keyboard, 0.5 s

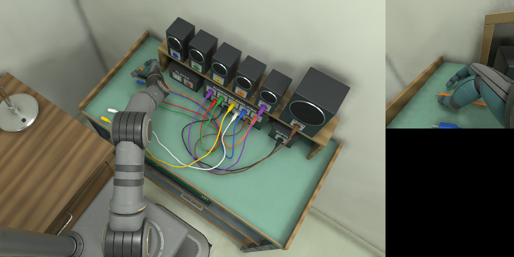R -186 1032 677, -66 64 40, 54 2 84, 13, tips 13 21 104, 13 58 105, 6 36 62. Base. Camera 1062, 0 92 38, 100 0 0

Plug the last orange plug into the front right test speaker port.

> f5
